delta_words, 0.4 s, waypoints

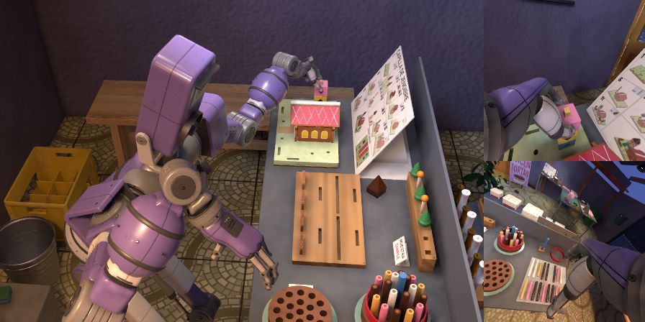R -25 887 701, 0 100 0, 92 0 -39, 96, tips 15 -12 123, 21 106 124, 4 106 125, -13 107 122. L 247 1230 1791, 57 82 -6, -12 0 -99, 25, tips 15 -19 124, 15 -73 125, 6 -45 63, -10 -43 56. Base. Camera 2171, -2 66 75, 100 3 0

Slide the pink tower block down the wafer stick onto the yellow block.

R right 0 L right 0 open 5t500503500i500496500m500500500r500501500 B500500500
